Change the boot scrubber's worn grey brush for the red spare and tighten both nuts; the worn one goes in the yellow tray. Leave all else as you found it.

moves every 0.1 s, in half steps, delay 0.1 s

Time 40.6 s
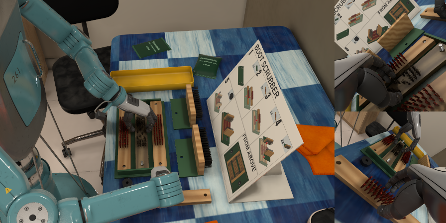C547 R491722380500600499493501600036t515521625i524571626m507572626e431662335 L474719441500600500400500493032t516477624i524429625m506430625e417679505

Rt500505500i500494500m500494500 Lt500496500i500504500m500499500
Rt500500499i500497499m500498499 Lt500496500i500505500m500499500
Rt501510497i499493498m499494498 Li500499500
Rt502521494i498490497m499491496 Lt500494498i499504499m500503499
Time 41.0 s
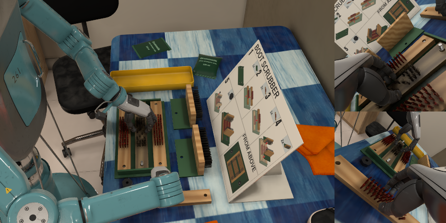C547 R491722380500600499493501600026t515526624i524566625m507567625e431662335 L474719441500600500400500493027t516473624i524432626m506431625e417679505

Rt503527490i498487496m499488495 Lt502477492i498513496m500511496
Rt503527491 Lt504464484i497520493m499518493
Ri498486496m500487495 Lt504462482i497522492m499519492
R500498500t502524492m500488496 L500496500m499519492
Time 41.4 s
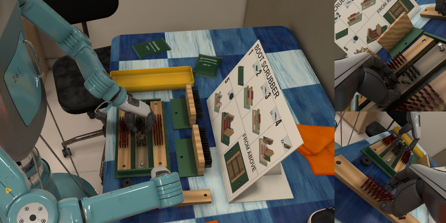C547 R491722380499600499493501600023t515528624i524566625m506566625e431662335 L474720441500600500400500493022t515470623i523433625m506433624e417679505

R500486500t502522492i498487496m500489496 L500486500t504464484i498521493
R500468500t502519494i499489497m499491497 L500474500t504467485i498520493m499517493
R502444500t502516495i499491497m499492497 L500460500t503470487i499518494m499515494
R499428506500504500500t501515496i499492498m499493498e503474476 L500448502500502500500t503473489i499516495m499513495e519486506
